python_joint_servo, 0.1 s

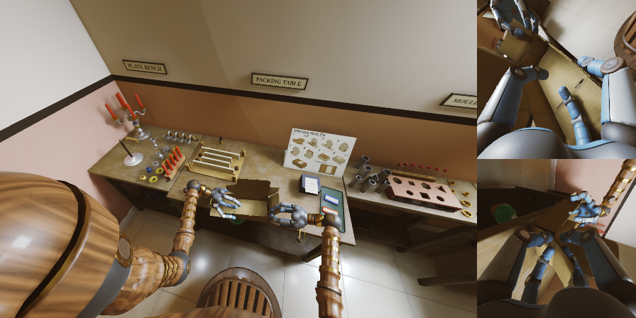R joints -27 -7 36 94 68 -92 -57, 511 -91 866, 10 89 -44, 61 29 73, 27, tips 0 -24 179, 22 0 179, 1 23 179, -22 2 179. L joints 43 3 -26 81 62 -102 -19, 523 138 827, 0 -89 -45, -100 4 -7, 131, tips 0 69 182, 35 0 179, -4 -81 182, -20 0 179. Torso joints 512. Base. Camera 110 19 1754, 64 16 -75, 24 -97 0
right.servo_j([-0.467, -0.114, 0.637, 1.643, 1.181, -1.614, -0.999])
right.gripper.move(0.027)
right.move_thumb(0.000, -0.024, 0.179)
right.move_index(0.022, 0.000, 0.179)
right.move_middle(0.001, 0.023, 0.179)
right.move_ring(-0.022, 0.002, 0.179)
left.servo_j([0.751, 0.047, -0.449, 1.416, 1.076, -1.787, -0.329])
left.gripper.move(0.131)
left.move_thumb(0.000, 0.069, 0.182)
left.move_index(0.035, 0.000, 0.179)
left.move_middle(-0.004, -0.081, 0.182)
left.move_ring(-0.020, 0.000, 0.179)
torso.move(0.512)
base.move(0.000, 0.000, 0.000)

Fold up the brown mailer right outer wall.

right.servo_j([-0.507, -0.128, 0.591, 1.740, 1.040, -1.567, -0.919])
right.gripper.move(0.026)
right.move_thumb(0.000, -0.023, 0.179)
right.move_index(0.023, 0.000, 0.178)
right.move_ring(-0.023, 0.001, 0.179)
left.servo_j([0.741, 0.062, -0.459, 1.399, 1.078, -1.803, -0.334])
left.gripper.move(0.116)
left.move_thumb(0.000, 0.063, 0.182)
left.move_index(0.034, 0.000, 0.179)
left.move_middle(0.001, -0.064, 0.183)
